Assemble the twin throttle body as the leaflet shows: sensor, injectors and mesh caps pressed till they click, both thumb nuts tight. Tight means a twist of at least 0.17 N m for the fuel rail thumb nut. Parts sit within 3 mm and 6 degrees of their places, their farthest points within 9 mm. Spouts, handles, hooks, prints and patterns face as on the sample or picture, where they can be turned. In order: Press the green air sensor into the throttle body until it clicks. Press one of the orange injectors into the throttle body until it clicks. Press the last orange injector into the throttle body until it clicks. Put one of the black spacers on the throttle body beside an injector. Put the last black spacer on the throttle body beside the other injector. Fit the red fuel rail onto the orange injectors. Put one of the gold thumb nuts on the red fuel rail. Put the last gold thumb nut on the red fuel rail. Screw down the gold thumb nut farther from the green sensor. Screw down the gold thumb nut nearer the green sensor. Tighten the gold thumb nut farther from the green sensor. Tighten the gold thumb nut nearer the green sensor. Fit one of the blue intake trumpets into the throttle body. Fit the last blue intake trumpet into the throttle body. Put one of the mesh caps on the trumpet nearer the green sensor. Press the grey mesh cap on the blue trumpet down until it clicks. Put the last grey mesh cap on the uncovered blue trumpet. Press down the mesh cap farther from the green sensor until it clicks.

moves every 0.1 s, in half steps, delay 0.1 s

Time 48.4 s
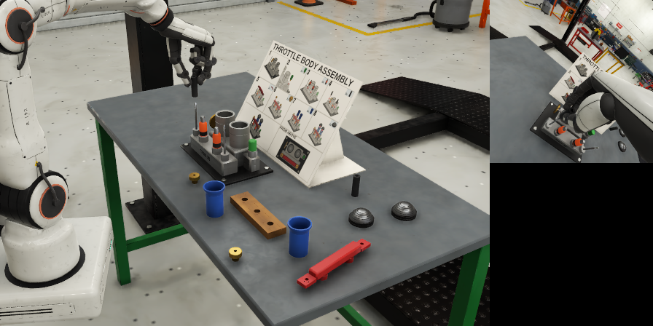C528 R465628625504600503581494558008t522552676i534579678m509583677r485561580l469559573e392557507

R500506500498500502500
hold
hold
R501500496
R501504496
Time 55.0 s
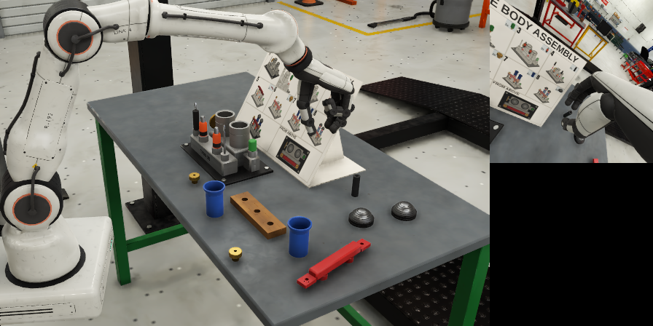C528 R550638568502600501592498540032t521540676i534593678m509593678r486557594l470555584e421563515

R591544474501506496500
R570560481499506496500
R544576489
R521574497501502496500
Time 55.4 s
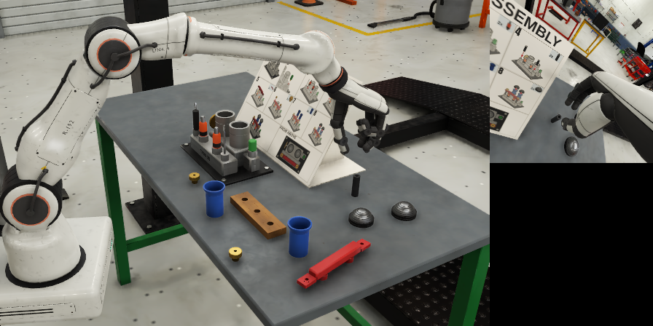C528 R569649563502600501593498536032t521540676i534593678m509593678r486557594l470555584e438571518

R506560499
R500532502
hold
hold
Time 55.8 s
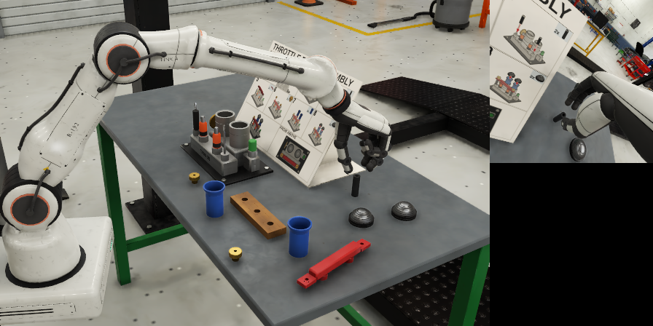C528 R571660562503600501594497535032t521540676i534593678m509593678r486557594l470555584e442574518

R498498500
hold
hold
hold
R496498499
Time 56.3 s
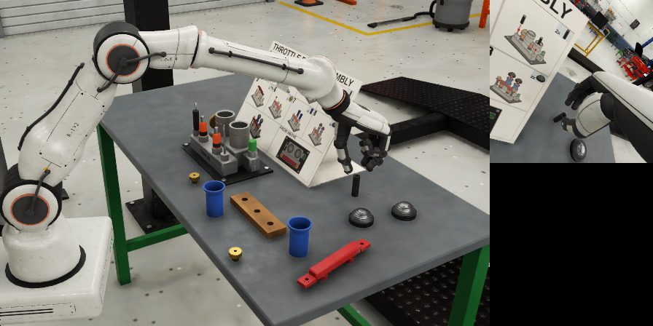C528 R571660563503600501594496535032t521540676i534593678m509593678r486557594l470555584e442574518

hold
hold
hold
R498508498
R496518499500500502500
